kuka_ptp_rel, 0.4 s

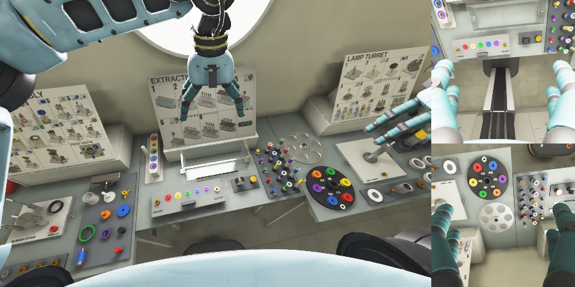R joints -61 80 88 114 96 -115 -74, 325 -466 417, 0 0 -100, 0 100 0, 112, tips 19 -66 131, 19 66 131, -19 66 131, -19 -66 131. L joints 111 12 -86 88 -69 98 -11, 411 -26 450, 0 0 -100, 0 -100 0, 112, tips 19 66 131, 19 -66 131, -19 -66 131, -19 66 131. Torso joints 828. Base. Head -5 55. Camera 125 -9 717, 57 -5 -82, -9 -100 0

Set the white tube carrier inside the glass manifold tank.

R: PTP_REL {A1 0.01, A2 0.04, A3 0.01, A4 0.05, A5 0.03, A6 -0.02, A7 0.10}
L: PTP_REL {A1 -0.77, A2 1.93, A3 -0.30, A4 1.38, A5 -0.68, A6 -0.18, A7 -2.23}
L: GRIP(102.5)
L: SET_thumb({thumb_x 0.0, thumb_y -9.0, thumb_z 0.0})
L: SET_index({index_x 0.0, index_y 9.0, index_z 0.0})
L: SET_middle({middle_x 0.0, middle_y 9.0, middle_z 0.0})
L: SET_ring({ring_x 0.0, ring_y -9.0, ring_z 0.0})
